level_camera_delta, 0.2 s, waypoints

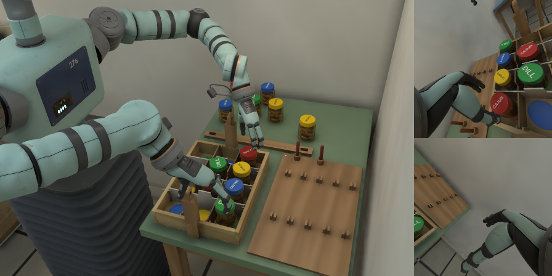R -58 555 505, 0 100 0, 93 1 -37, 81, tips 13 -10 103, 18 89 104, 3 90 105. L 59 673 834, 0 100 0, -40 0 92, 61, tips 13 -3 105, 18 -76 105, 3 -76 106. Base. Camera 1624, -6 62 78, 100 9 0

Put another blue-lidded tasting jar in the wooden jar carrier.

R500500500500500500500 L508500595501479500499t500500500i500500500m500500500 B500500501
